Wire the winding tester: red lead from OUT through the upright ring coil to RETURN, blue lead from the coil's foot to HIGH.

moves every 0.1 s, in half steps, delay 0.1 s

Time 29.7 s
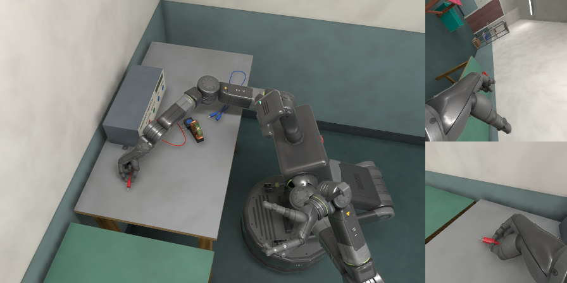C554 R419801417498581442400500503000t515535624i516557625m507544564r490541557l478541552e496766505 L536703329401484498501483599081t515512623i517394624m504439610r487434616l474420609e613763311

Li498500500m502518464r502526451l505541452
Rr499501499 Lr501505473l502514462
Ll500500482
Lr501500498
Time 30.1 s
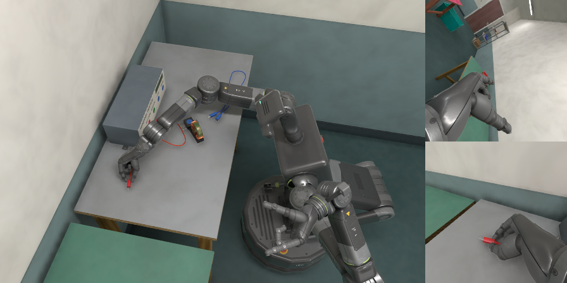C554 R419801417498581442400500503001t515535624i516557625m507545563r490542556l478542551e496766505 L536703329401484498501483599072t515512623i516395624m506457575r490460568l478462563e613763311

R502492502e500490494 L495502510t500495501i500505501r500499498
R504482502 L483510523t500489501i500511501
R510468503 L464518538496506502500t500488501i500511501
R518460503 L443524549490514505500t500487500i500512500
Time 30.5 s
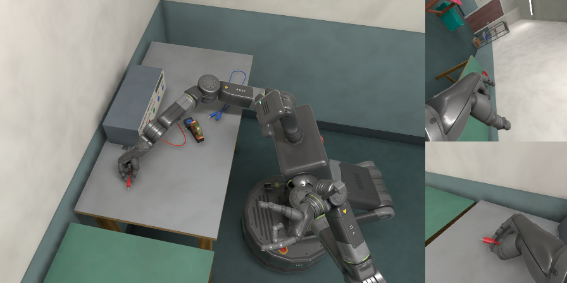C554 R419799417498581442400500503001t515535624i516557625m507545563r490542556l478542551e496764505 L533705332401484498501484599060t515504624i516403625m506457575r490459566l478461560e613761312

R528452504498502498500 L427528552486520507500t500488500i500513500
R538446504496506494500 L423530552482526507500t500487500i500513500
R546446507496508492500 L427528552479530509500t500487500i500513500
R554450507496508492500 L431528550479530509500t500488500i500512500
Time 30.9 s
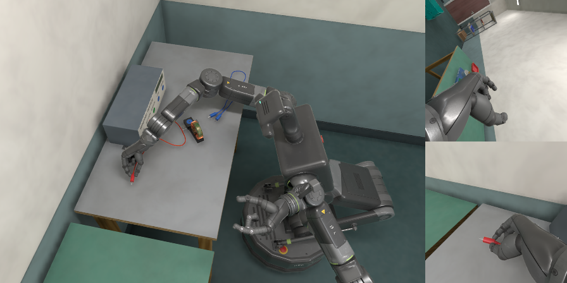C554 R427788417498580440400503507001t515535624i516557625m507545563r490542556l478542551e499757509 L515712345404479520521498598034t515487624i516421625m506457575r490459566l478461560e603764308

R558456509494510492500 L437526547479530509500t500490500i500512500
R559458515495512490500t503518493i503482492r500501500 L441526547479530511500t500491500i500511500
R559462515495512488500t504522491i504478490 L445526547479528511500t500491500i500510500
R559464517493512488500t504525489i505475488 L447524547479528509500t500490500i500504500
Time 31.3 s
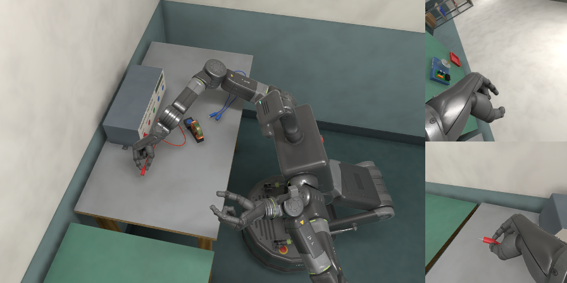C554 R438780419499578438402510515001t516535624i516557625m507545563r490543556l478542551e501752514 L503718355412477541539512591017t515477624i516433625m506457574r490459566l478461560e594773305

R563466521491512487500t504528487i506472486 L449524545479530509500t500496500i500504500
R563470523493514486500t504531484i506469483 L452526543479530509500t500496500e456550500
R563476523493514486500t505533484i507468482 L453528547479528509500t500496499i500506499m500499499l501499499e434572502
R563478525491516485500 L457526550479528509500t500499500i500501500m500499500e431570508
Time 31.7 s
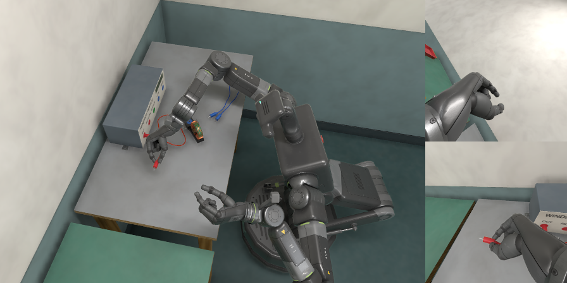C554 R451773423499574433405520524000t516536623i516557625m507545563r490543556l478542551e505746521 L493724365424480562556528578007t515470625i516438625m506457574r490459566l478461560e586782304

R562480529491516483500 L457526550479530509500t500499500e445552511
R560482531493516484500 L461526548479530511500e461532510
R558486533493516486500 L463528550479528511500
R556488535491516485500e524490535 L463528550479528509500
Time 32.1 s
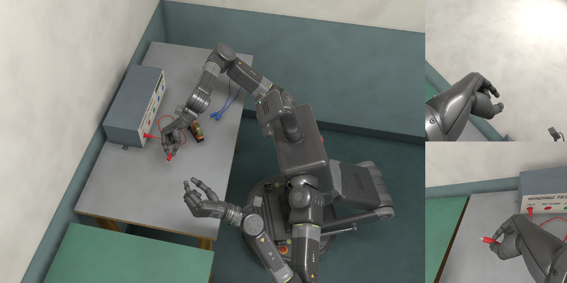C554 R464770429499570429412533534000t516536623i516557625m507545563r490543556l478542551e510743528 L484731376441486580568544558006t515468624i516439625m506456574r490459566l479461559e573793306

R552490537491514485500e524492535 L465528550479528509500
R552494537491514483500e524496535 L469528552479530509500
R550498537491516483500t504529486i506470484 L471528554482528507500
R548500539493516486500t505532484i507468482 L473528553482528507500
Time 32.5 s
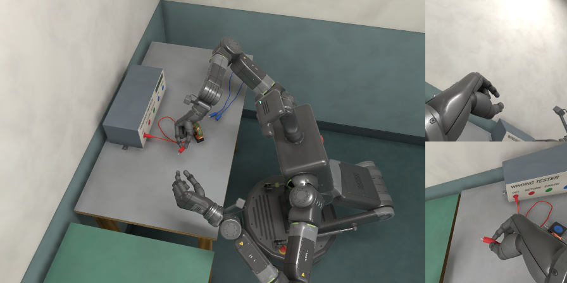C554 R475768436497565424421545541000t516536623i516557625m507545563r490543556l478542551e516741536 L477738388461495592575556535006t515468624i516439625m506456574r490459566l479461559e566794308

R544500538493514486500t504527487i506472485m500501499 L475528553481526509500
R544502540493514486500t503524489i505475488r500500499 L477528551481526509500
R542506544493514486500t502516494i503482493 L477532555479528509500
R542508546491516485500t502514495i503484494 L479534559479528509500
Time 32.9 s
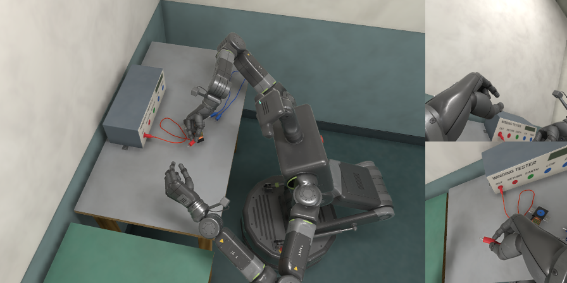C554 R486769446494560420432556547001t516536623i516558625m507546562r490543556l478542550e522743547 L471745401483508598575565508006t515468624i516439625m506456574r490459566l479461559e556780310

R541510548491516485500t502513495i503485494 L480538563478528507500e442470527
R537512548491516485500t502514495i503484494 L484538565478528507500e438478533
R537516550493516484500 L486538567479528509500e438478537
R535520552493516484500 L486540569479528509500
